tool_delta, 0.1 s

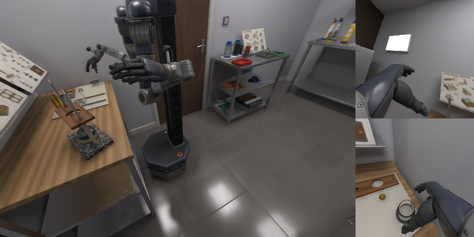R -802 399 1240, -17 91 -39, -92 0 40, 96, tips 15 -11 123, 23 105 124, 7 105 125, -10 41 66, -22 39 60. L -189 164 443, -95 26 -17, 6 68 73, 96, tips 15 12 123, 21 -106 124, 4 -106 125, -13 -107 122, -28 -104 102. Base. Camera 1385, -3 62 78, 100 5 0

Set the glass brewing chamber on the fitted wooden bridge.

R498502502500500501499t500500500i500500501m500500500l500500500 L500500500 B500500500
